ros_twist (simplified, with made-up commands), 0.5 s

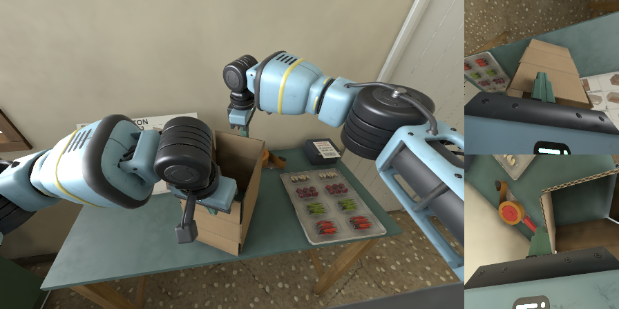R 618 -130 260, 10 -10 -99, -88 46 -14, 0. L 365 -8 255, 22 -13 -97, 48 88 -1, 0. Base. Head -9 40. Camera 116 -12 618, 76 -11 -64, -15 -99 0

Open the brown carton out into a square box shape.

right_twist: {linear: {x: -0.067, y: 0.037, z: -0.027}, angular: {x: 0.00, y: 0.00, z: 0.00}}
right_gripper: {position: 0.000}
left_twist: {linear: {x: 0.064, y: -0.035, z: -0.030}, angular: {x: -0.09, y: -0.16, z: 0.00}}
left_gripper: {position: 0.000}
cmd_vel: {linear: {x: 0.000, y: 0.000}, angular: {z: 0.000}}
head: {pan: 0.00, tilt: 0.00}
